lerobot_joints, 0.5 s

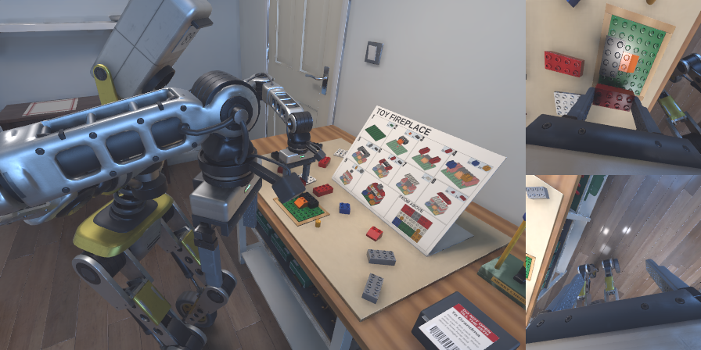R joints 135 49 -112 101 121 -98 49, 403 -233 284, 0 0 -100, 0 -100 0, 110. L joints 101 69 -107 119 -89 83 9, 373 288 72, 0 0 -100, -66 -75 0, 63. Torso joints 343. Base. Camera 545 -502 588, -29 80 -52, 94 35 1
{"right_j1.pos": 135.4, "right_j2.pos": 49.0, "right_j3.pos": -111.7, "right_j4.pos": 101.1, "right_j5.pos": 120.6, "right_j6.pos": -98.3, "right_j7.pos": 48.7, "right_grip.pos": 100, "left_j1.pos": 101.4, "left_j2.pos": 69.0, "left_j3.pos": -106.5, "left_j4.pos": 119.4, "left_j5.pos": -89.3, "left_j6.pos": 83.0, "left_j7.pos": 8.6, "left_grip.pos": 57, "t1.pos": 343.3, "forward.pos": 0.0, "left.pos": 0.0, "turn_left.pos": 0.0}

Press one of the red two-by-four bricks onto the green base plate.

{"right_j1.pos": 135.4, "right_j2.pos": 49.0, "right_j3.pos": -111.7, "right_j4.pos": 101.1, "right_j5.pos": 120.6, "right_j6.pos": -98.3, "right_j7.pos": 48.7, "right_grip.pos": 100, "left_j1.pos": 100.4, "left_j2.pos": 66.7, "left_j3.pos": -106.4, "left_j4.pos": 117.6, "left_j5.pos": -89.6, "left_j6.pos": 82.3, "left_j7.pos": 7.9, "left_grip.pos": 45, "t1.pos": 343.4, "forward.pos": 0.0, "left.pos": 0.1, "turn_left.pos": 0.0}
